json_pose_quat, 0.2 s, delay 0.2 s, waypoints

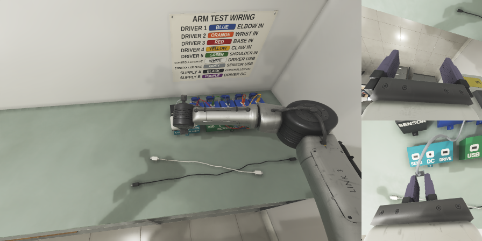R 606 -85 946, 42 -5 -91, -3 -100 4, 16. L 311 365 1218, 0 0 -100, 0 -100 0, 94. Base. Head -10 52. Camera 234 -13 1471, 61 -11 -79, -17 -98 0
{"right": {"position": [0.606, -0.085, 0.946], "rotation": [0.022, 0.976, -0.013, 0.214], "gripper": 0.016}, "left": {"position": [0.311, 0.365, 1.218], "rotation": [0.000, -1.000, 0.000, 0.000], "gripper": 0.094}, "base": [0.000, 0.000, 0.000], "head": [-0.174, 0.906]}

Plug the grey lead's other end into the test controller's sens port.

{"right": {"position": [0.649, -0.074, 0.918], "rotation": [0.009, 0.969, -0.032, 0.244], "gripper": 0.000}, "left": {"position": [0.310, 0.365, 1.219]}, "base": [0.001, 0.000, -0.001], "head": [-0.161, 0.907]}
